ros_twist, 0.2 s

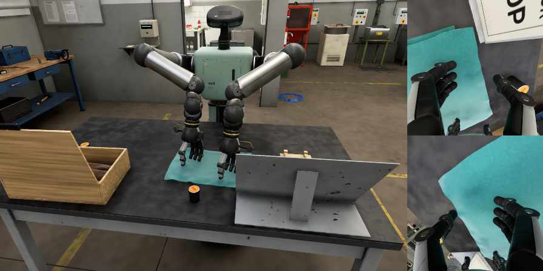R 581 -81 64, 23 -7 -97, -90 36 -24, 69, tips 0 -44 145, 23 43 147, 0 43 146, -23 43 146. L 640 85 61, 22 -8 -97, 91 -35 23, 69, tips 0 44 145, 23 -43 147, 0 -43 147, -23 -43 147. Base. Camera 1486 173 666, -87 -18 -46, -19 98 -3

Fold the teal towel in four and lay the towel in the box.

right_twist: {linear: {x: -0.088, y: 0.028, z: 0.009}, angular: {x: 0.08, y: 0.16, z: -0.64}}
right_gripper: {position: 0.070}
right_thumb: {thumb_x: 0.000, thumb_y: 0.000, thumb_z: 0.000}
right_index: {index_x: 0.000, index_y: 0.000, index_z: 0.000}
right_middle: {middle_x: 0.000, middle_y: 0.000, middle_z: 0.000}
right_ring: {ring_x: 0.000, ring_y: 0.000, ring_z: 0.000}
left_twist: {linear: {x: 0.001, y: -0.033, z: 0.007}, angular: {x: 0.04, y: 0.15, z: -0.64}}
left_gripper: {position: 0.070}
left_thumb: {thumb_x: 0.000, thumb_y: 0.000, thumb_z: 0.000}
left_index: {index_x: 0.000, index_y: 0.000, index_z: 0.000}
left_middle: {middle_x: 0.000, middle_y: 0.000, middle_z: 0.000}
left_ring: {ring_x: 0.000, ring_y: 0.000, ring_z: 0.000}
cmd_vel: {linear: {x: 0.000, y: 0.000}, angular: {z: 0.00}}
